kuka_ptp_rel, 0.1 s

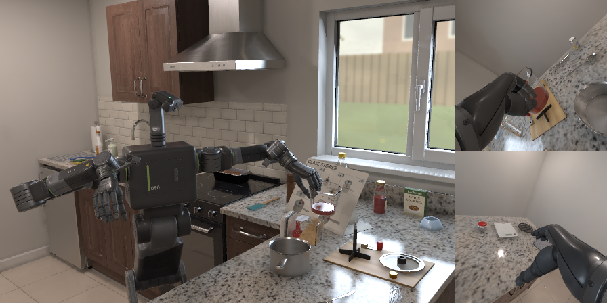R joints 79 63 -58 131 44 -87 86, 475 -240 306, 44 16 -88, 86 -37 36, 96, tips 15 -12 123, 21 106 124, 4 106 125, -13 107 122, -28 104 102. L joints 81 94 -67 124 52 -70 52, 419 477 260, 24 21 -95, -90 -31 -30, 0, tips 16 -45 123, 21 -62 125, 4 -55 125, -13 -58 121, -27 -65 109. Torso joints 377. Base. Camera 1752 -398 744, -91 37 -19, 38 92 -3

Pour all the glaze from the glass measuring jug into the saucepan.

R: PTP_REL {A1 0.02, A2 -0.34, A3 -0.15, A4 -0.34, A5 -0.15, A6 -0.03, A7 -0.09}
L: PTP_REL {A1 -0.09, A2 -0.23, A3 -0.09, A4 -0.39, A5 -0.05, A6 0.15, A7 -0.11}
SET_base({forward -21.9, left -10.3, turn_left 1.08})
